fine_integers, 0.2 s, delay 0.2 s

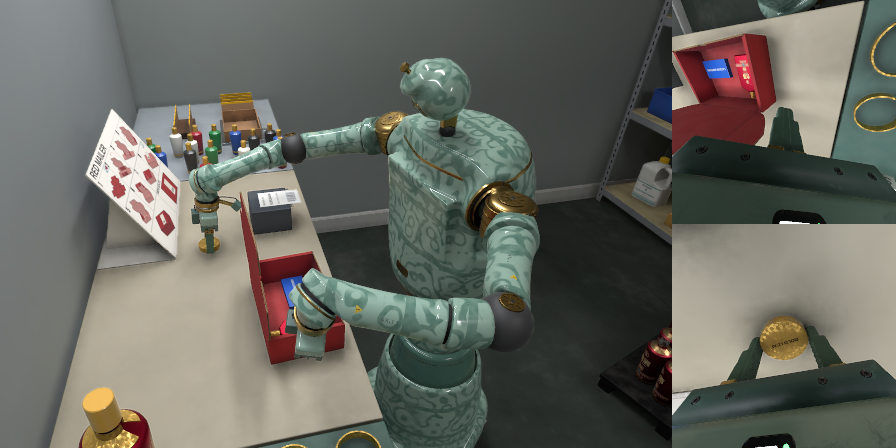R 606 -354 17, 9 -1 -100, 11 99 0, 62. L 522 268 177, -4 -42 -91, 43 81 -40, 0. Base. Camera 731 879 875, -33 -76 -56, -92 39 1
60647,-35355,1738,1606,30439,-125,6159,52176,26798,17660,6727,29396,-6659,0,0,0,0

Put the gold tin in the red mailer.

60640,-35414,4088,1606,30437,-124,5594,52171,26794,17664,6727,29403,-6665,14,6,0,0
